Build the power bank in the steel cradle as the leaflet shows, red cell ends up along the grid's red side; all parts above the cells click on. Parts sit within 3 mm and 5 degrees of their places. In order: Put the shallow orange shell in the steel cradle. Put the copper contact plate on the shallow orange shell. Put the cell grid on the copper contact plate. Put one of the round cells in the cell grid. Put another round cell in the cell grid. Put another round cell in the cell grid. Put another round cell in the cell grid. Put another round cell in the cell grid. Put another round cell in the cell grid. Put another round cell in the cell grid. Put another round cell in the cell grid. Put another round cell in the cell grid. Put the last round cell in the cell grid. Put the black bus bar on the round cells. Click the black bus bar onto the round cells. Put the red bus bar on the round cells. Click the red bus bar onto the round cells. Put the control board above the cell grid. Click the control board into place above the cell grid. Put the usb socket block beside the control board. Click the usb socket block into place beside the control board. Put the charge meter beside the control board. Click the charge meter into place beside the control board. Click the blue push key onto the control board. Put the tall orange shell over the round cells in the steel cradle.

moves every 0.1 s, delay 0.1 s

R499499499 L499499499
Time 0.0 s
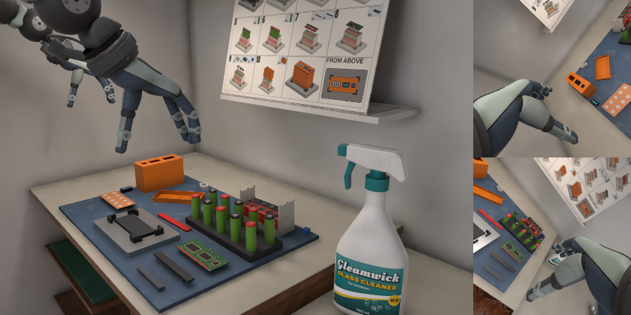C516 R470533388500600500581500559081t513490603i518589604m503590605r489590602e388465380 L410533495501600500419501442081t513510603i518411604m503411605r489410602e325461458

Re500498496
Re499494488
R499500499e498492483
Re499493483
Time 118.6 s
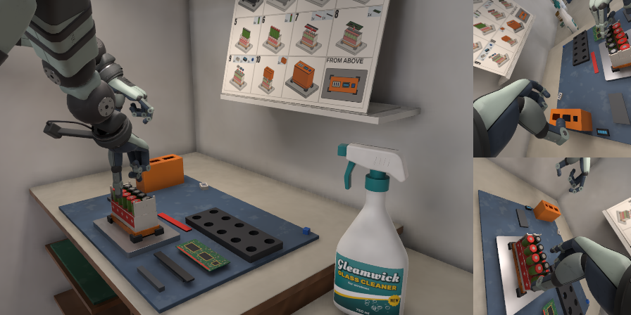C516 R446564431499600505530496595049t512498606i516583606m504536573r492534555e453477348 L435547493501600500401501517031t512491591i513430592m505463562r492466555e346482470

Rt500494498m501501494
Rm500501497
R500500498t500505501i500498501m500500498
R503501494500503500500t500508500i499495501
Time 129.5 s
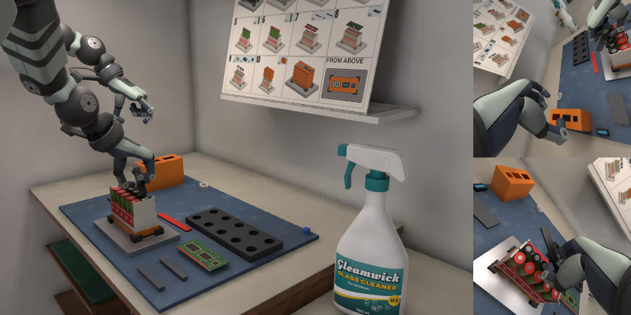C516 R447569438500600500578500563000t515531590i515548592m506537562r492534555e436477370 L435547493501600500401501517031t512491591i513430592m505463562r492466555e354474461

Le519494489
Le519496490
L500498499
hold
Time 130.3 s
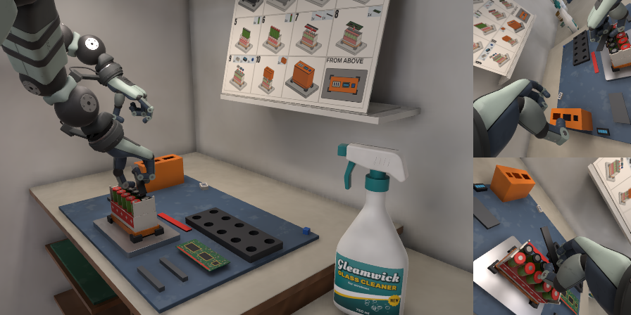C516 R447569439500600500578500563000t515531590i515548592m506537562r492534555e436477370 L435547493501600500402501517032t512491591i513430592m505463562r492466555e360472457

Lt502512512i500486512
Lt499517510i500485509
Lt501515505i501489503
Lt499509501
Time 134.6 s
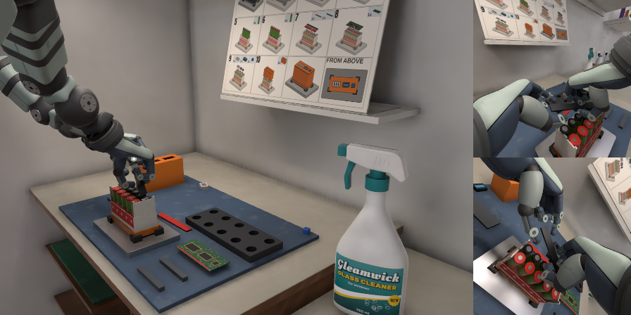C516 R447569438500600500578500563000t515531590i515548592m506537562r492534555e436477370 L445561451539559429408517464016t513481604i513441605m505463562r492466555e352492477

Lt500497500i500503500
Lt500496500i500504500
Lt500496500i500504500
Lt500496500i500504500
Lt500496500i500504500
Li500504500
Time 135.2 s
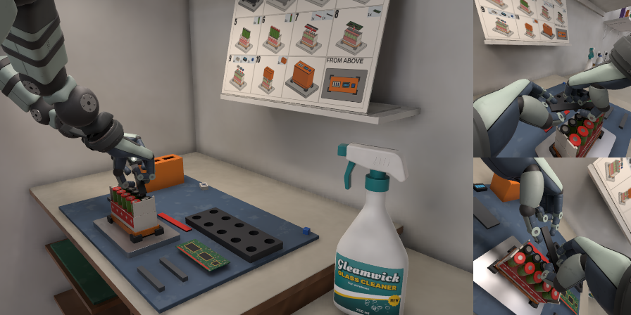C516 R447569438500600500578500563000t515531590i515548592m506537562r492534555e436477370 L445561451539559429408517464009t513476604i513445605m505463562r492466555e352492477

Lt500497500i500505500
Lt500496500i500505500
Li501505500
Lt500498499i500503499
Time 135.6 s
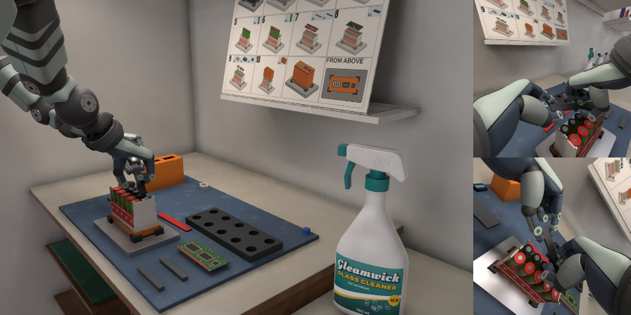C516 R447569438500600500578500563000t515531590i515548592m506537562r492534555e436477370 L445561451539559430408517464005t513474604i513449606m505463562r492466555e352492477

Lt500494498i501506497m500500499r500500499
Lt501490497i502509496m500500497r500500497
hold
Lt500496499i500503499m500500497
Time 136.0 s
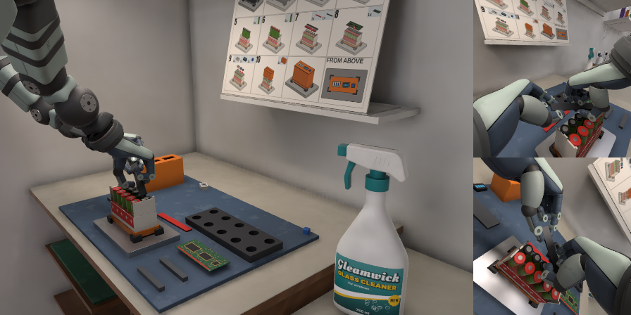C516 R447569438500600501578500563000t515531590i515548592m506537562r492534555e436477370 L445561451539559429408517464000t513471604i514453604m505463561r492466554e352492477

Lt500501500i499499501m500500497r500500498
Lt499505502i498493503m500500503r500500503
Lt499501501i499498502
Rt500496500i500503500 Lt500499501i500501501
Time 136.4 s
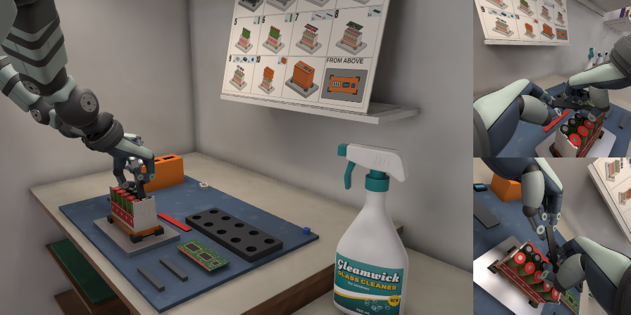C516 R447569438500600501578500563000t515531590i515548592m506537562r492534555e436477370 L445561451539559429408517464000t513469604i514453605m505463560r492466553e352492477

Rt499493500i499507500 Lt500496500i501505500
Rt499490501i499510500 Li501505500
Rt499488501i499511500 Lt500496501
Rt499488500i499511499
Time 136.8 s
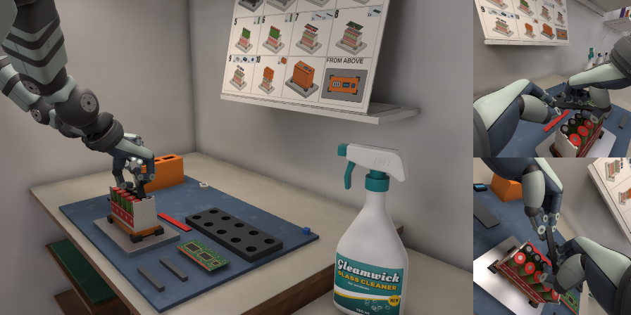C516 R447569438500600501578500563010t514524591i514556592m505537562r492534555e436477370 L445561451539559429408517464000t513467604i514456606m505463562r492466555e352492477

Rt499490500i499509500 Lt500498500i500504499
Ri499506500 Lt501494498i501507498m500500499r500500499
Lt501493497i501508497r500500498
Lt501490496i502510496m500500497
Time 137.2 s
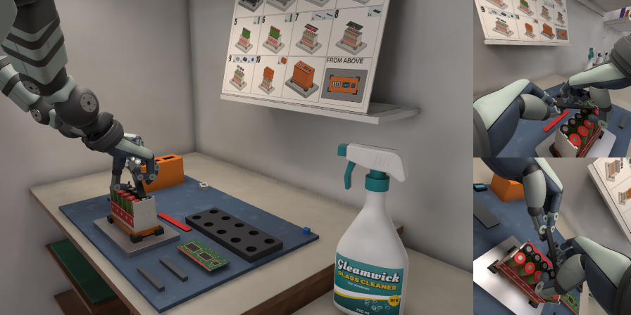C516 R447569438500600501578500563026t513513591i513566592m505537562r492534555e436477370 L445561451539559429408517464000t512466605i514457605m505463562r492466555e352492477

Lt501489496i502511496r500500498
Lt501487495i502512495m500500497r500500498
Lm500500497r500500498
Lr500500498
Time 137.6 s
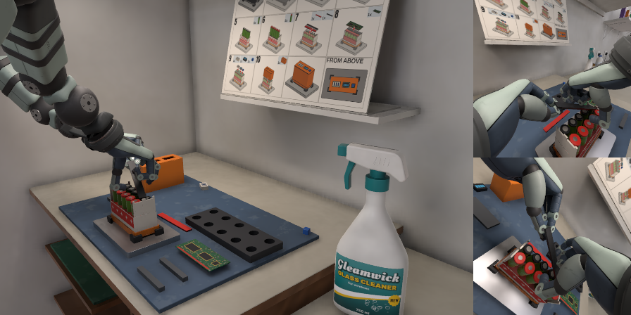C516 R447569438500600501578500563027t513512591i513567592m505537562r492534555e436477370 L445561451539559429408517464000t512465604i515458605m505463559r492466553e352492477

Lm500500497r500500498
Lr500500498
R501499495 L499500498500499500500m500500498r500500498
R504499491 L498500498500498500500m500500498r500500498
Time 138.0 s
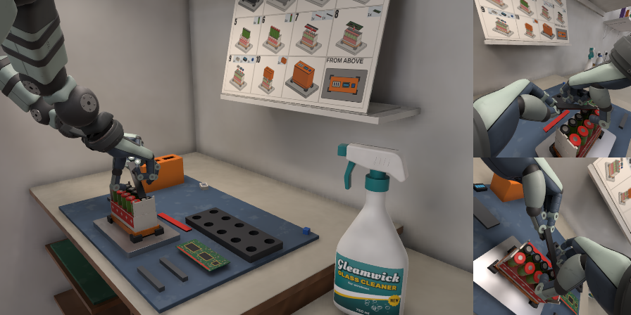C516 R447569438500600500578500563027t513512591i513567592m505537562r492534555e436477369 L445561451539559430408517463000t511465604i514458605m505463555r492466550e352492477

R505499489 L497501497500497500500m500500498r500499498
R505499489 L495502496500496500500m500499498
R505500489 L494503496500495500500r500499499
R505501490 L494503496500494500500r500499499
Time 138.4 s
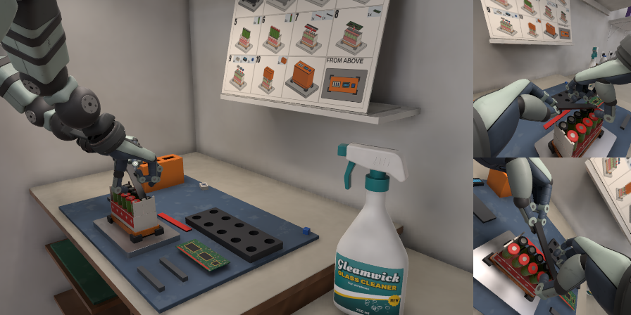C516 R449569434500600501578500563027t513512591i513567592m505537562r492534555e438476366 L443563450543559432411517458000t511465604i514458605m505462553r492465548e350492477

R503502492 L494503496501493500500
R502503493 L494503496501493500500
R501503494 L494503496500494500500
R500502496 L495503497500496500500
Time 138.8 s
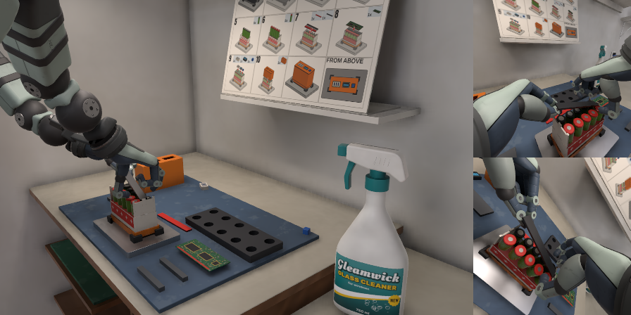C516 R451570431500600501578500563027t513512591i513567592m505537562r492534555e440476365 L440564449550560437416517449000t511465604i514458605m505462553r492464547e348493478

R500501498 L497502498500497500500
hold
L499500498500499500500
Lt502493498i501507498m500500499r500499499
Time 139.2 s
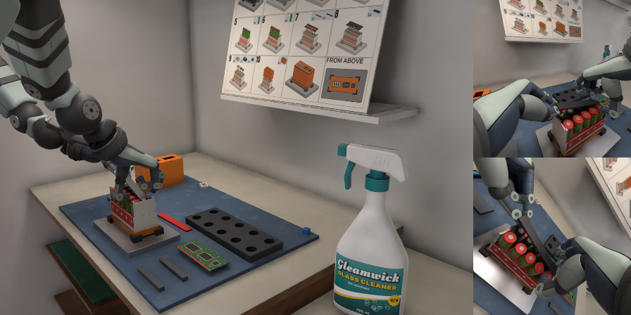C516 R451571431500600501578500563027t513512591i513567592m505537562r492534555e440476365 L440565449552559439417517446000t511465604i514458605m505462553r492464547e348493478

Lt502496499i501504499m500500501r500500501
Lm500501502r500501502
Lt501496498m500501503r500501503
R502500501 Lt501496498i501504498m500501503r500501502
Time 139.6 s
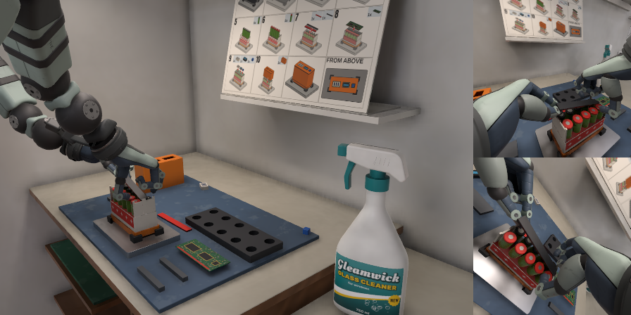C516 R451571431500600501578500563027t513512591i513567592m505537562r492534555e440476365 L440565449552559439417517446000t512466605i515457605m505463554r492465549e348493478

R505500503 Lt501496498r500501502
R507500504 L501499499m500500502
R506500504 Lt501498499i500499500m500500502r500500502
R504499503 Lt501497499i500499500m500500503r500500502
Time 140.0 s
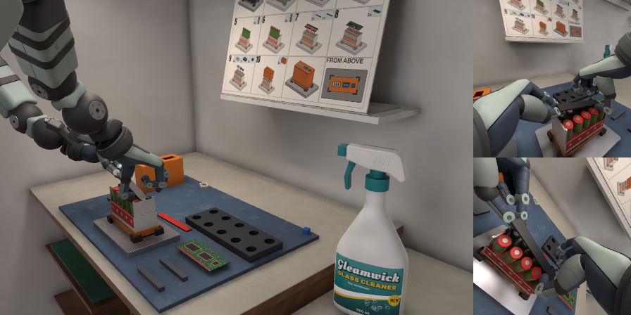C516 R453571433500600500578500563027t513512591i513567592m505537562r492534555e441477366 L440565449552559439417517446000t512468604i515460605m505463557r492466551e348493478

R503499502 L500499499r500500502
R503499501 Lt501496499
R502500500
hold
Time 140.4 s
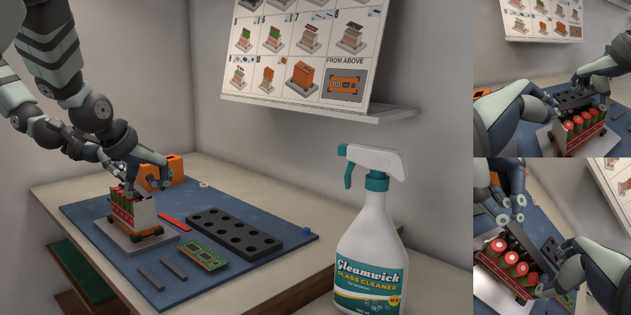C516 R455571434500600500578500563027t513512591i513567592m505537562r492534555e441477366 L440565449552559439417517446000t512468604i515459605m505463559r492466553e348493478

R501499499
Lt501495499i500500499
Lt501492497i500504498
Lt501490497i500505498m500500499r500500499
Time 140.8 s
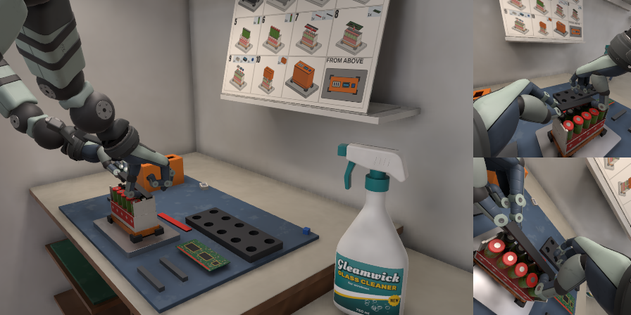C516 R455571434500600500578500563027t513512591i513567592m505537562r492534555e441477366 L440565449552559439417517446000t512468605i515460605m505463559r492466553e348493478

R496499496 L501499499t501491497m500500498r500500498
R493499493 L501499500t502490497i501505498
R491499491 L501499500m500500498
R491499491 L501499500
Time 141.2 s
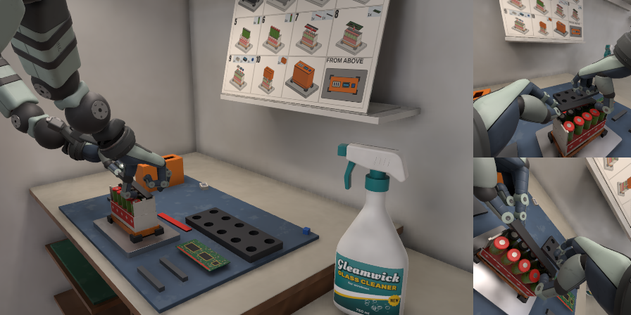C516 R452571432500600501578500563027t513512591i513567592m505537562r492534555e440476365 L441565450552559439417517446000t511467604i516461604m505463557r492466551e348493478

R493499493 L501500500t502491498i500504498
R495500494 L501500500
R497500496 Lt502492498i499503499m500500501
R498500497 Lt502494499i499500500m500500502r500500501
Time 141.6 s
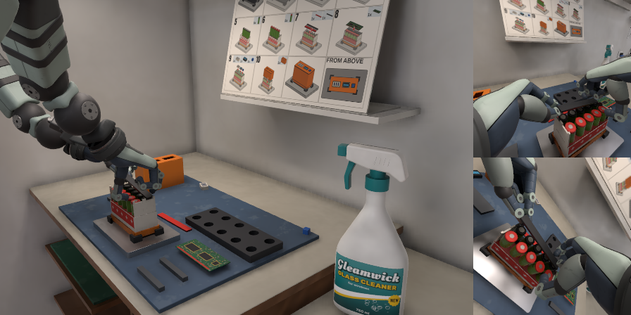C516 R450571430500600501578500563027t513512591i513567592m505537562r492534555e439475365 L441565450552559439417517446000t511467605i515460604m505463557r492466551e349493478

R498499497 Lt502495499i499499500m500500503r500500502
Lt502492498i501504499m500500503r500500503
Lt502491497i501505498m500500501r500500501
Lt502494498i501503499m500500501r500500501
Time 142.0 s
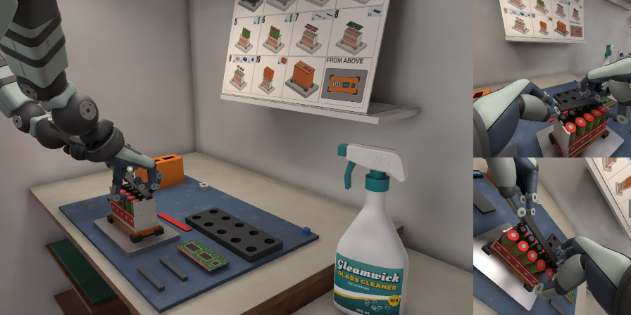C516 R449571430500600501578500563027t513512591i513567592m505537562r492534555e439475365 L441565450552559439417517446000t511466605i514459605m505463560r492466553e349493478

Lt503487496i502511496m500500499r500500499
Lt503487495i502512495m500500497r500500498
Lt502493498i500507497
Lt501500500i497499500r500500498
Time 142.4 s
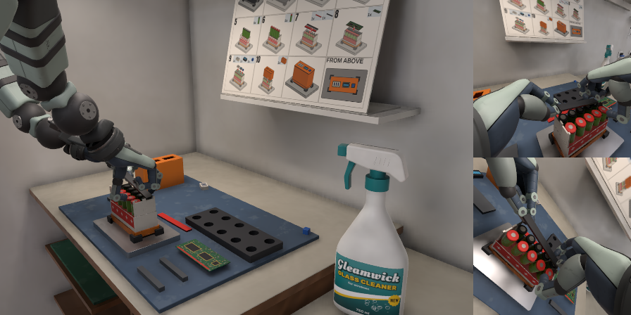C516 R450571430500600501578500563027t513512591i513567592m505537562r492534555e439475365 L441565450552559439417517446000t510464604i517460605m505463558r492466552e349493478

R499500498 Lt502499500m500500501r500500501
Lt503487495i501512495m500499500r500500499
R499500498 L500499498m500499498r500499498
R499499498 Lm500500497r500500498
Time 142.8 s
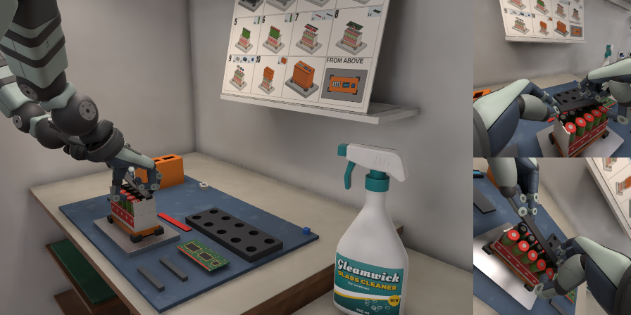C516 R449571430500600501578500563027t513512591i513567592m505537562r492534555e439475365 L441565450552559439417517446000t510464604i514458605m505463557r492465550e349493478

R499499498 L501499498m500500498r500500498
L501499498m500500498r500499498
Lt504493499i501506498m500500498r500499498
L500500497t504496499i501504499m500500499r500499499
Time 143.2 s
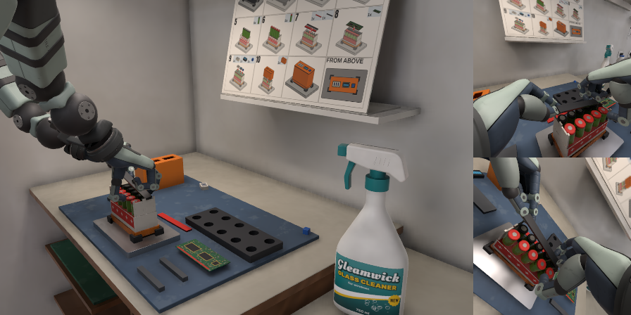C516 R449571430500600501578500563027t513512591i513567592m505537562r492534555e439475365 L442565450552559439417517446000t509464604i514458605m505463554r492464548e349493478

Lt503497499i501503499m500500501r500500501
L500499498t503498499i501502500m500500503r500501503
Lm500501504r500501504
Lt502496498i500502499m500501504r500501504
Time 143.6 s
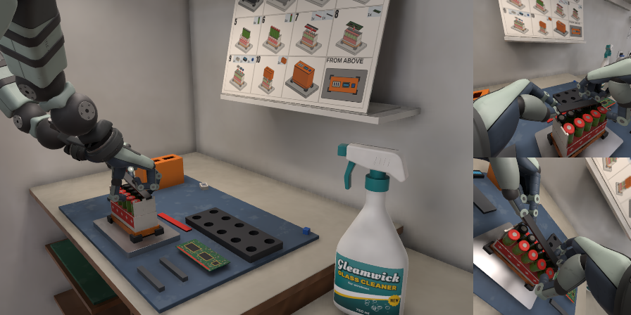C516 R449571430500600501578500563027t513512591i513567592m505537562r492534555e439475365 L442565450552559439417517446000t510465604i515458605m505463556r492465549e350493478

Lt502495498i500504498m500500502r500500502
Lr499500500e506497498
Li501504499m500500499r500500499e513492494
Lt502496499i501503499m500500499e516490492
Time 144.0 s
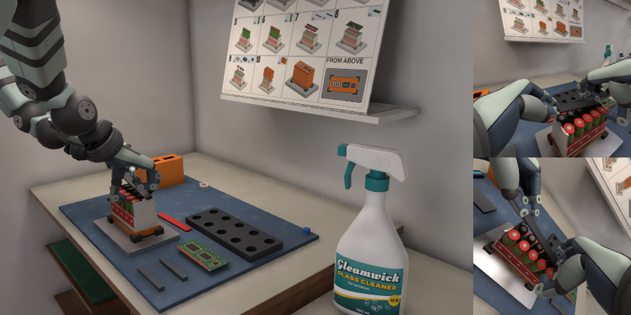C516 R449571430500600501578500563027t513512591i513567592m505537562r492534555e439475365 L442565450552559438417517446000t510465604i515457605m505463558r491465552e352491476

L500499499
hold
hold
hold
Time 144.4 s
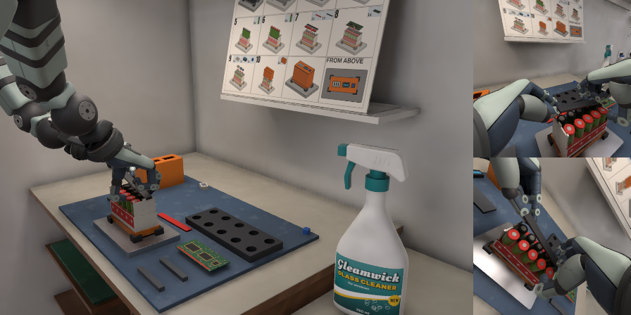C516 R449571430500600501578500563027t513512591i513567592m505537562r492534555e439475365 L442565450552559439417517446000t511465604i516457605m505463557r492465551e354490475

hold
hold
hold
Lt501497499
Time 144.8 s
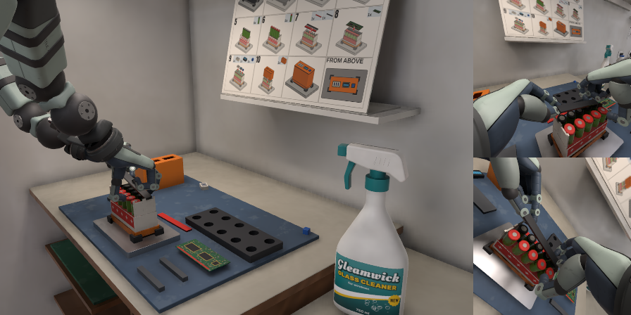C516 R449571430500600501578500563027t513512591i513567592m505537562r492534555e439475365 L442565450552559439417517446000t511465604i516457605m505463557r492465551e354490475

hold
hold
L499499499
L498500500i500503499
L497500501
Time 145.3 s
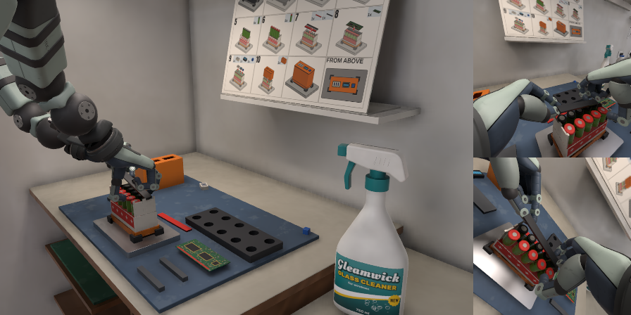C516 R449571430500600501578500563027t513512591i513567592m505537562r492534555e439475365 L441565450552559439417517446000t510465604i516457605m505463557r492465551e354490475

L497499502
L497499502
L497500502
L497500502
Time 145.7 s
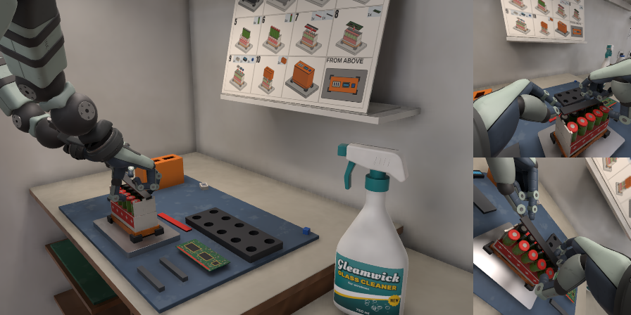C516 R449571430500600501578500563027t513512591i513567592m505537562r492534555e439475365 L440565451552559438417517446000t510465604i516457605m505463557r492465551e352490476

L497500502
L496501502
L496501501
L497500501
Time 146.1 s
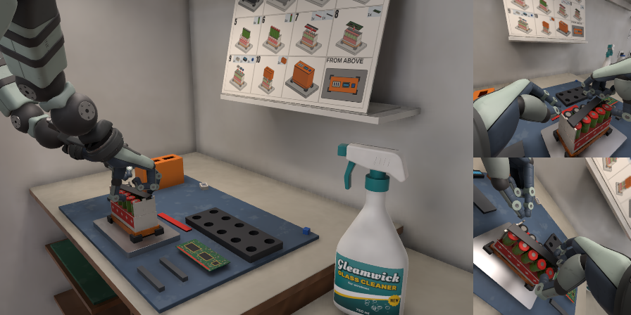C516 R449571430500600501578500563027t513512591i513567592m505537562r492534555e439475365 L439566453552559439417517446000t510465604i516457605m505463557r492465551e351491476

L498500501t501497498
hold
L499499499
hold
